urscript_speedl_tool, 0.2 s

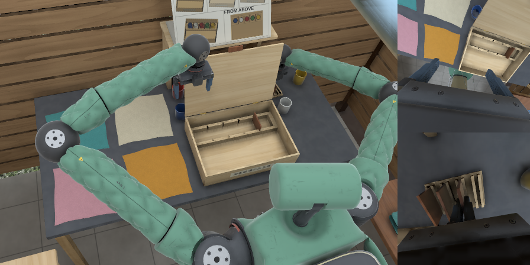R 459 1396 1236, 0 100 0, 92 0 39, 5. L 51 1046 876, 0 100 0, 94 0 35, 110. Base. Camera 1450, 6 83 55, 100 -7 0

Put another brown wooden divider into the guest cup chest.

speedl(in_tool([0.001, 0.003, -0.060, 0.00, 0.00, 0.00]), a=5) # right
rq_move(255) # right
speedl(in_tool([0.000, 0.000, 0.000, 0.00, 0.00, 0.00]), a=5) # left
rq_move(0) # left
set_base([0.000, 0.000, 0.00])
